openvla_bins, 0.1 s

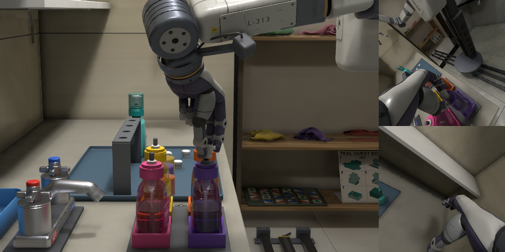R -28 -357 1735, 0 98 19, -99 -3 16, 96, tips 15 -12 123, 21 106 124, 4 106 125, -13 107 122, -28 104 102. L 28 32 945, 0 98 22, -38 20 -90, 27, tips 16 -26 125, 24 -68 126, 7 -68 126, -10 -40 61, -22 -40 55. Base. Camera 377, 0 -98 -19

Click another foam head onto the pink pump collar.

128 128 128 128 128 128 255 128 128 128 128 128 128 128 128 128 128 128 128 128 128 128 128 122 127 128 128 128 81 128 128 128 128 128 128 128 128 128 128 128 129 127 127 128 128 128 128
